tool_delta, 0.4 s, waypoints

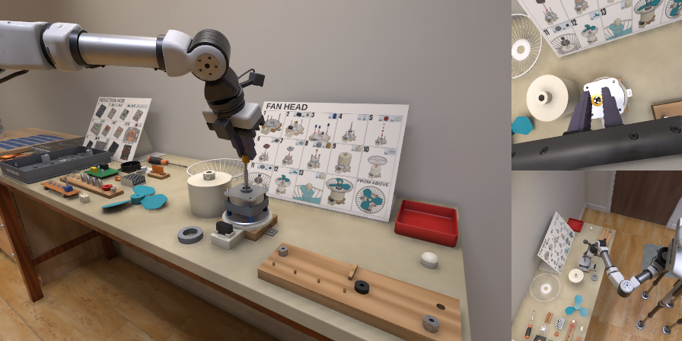R -24 156 593, 23 86 46, 84 6 -54, 16. Base. Camera 1140, -1 32 95, 100 3 0

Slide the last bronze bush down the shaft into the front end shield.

R491504514507500504484 B500500500
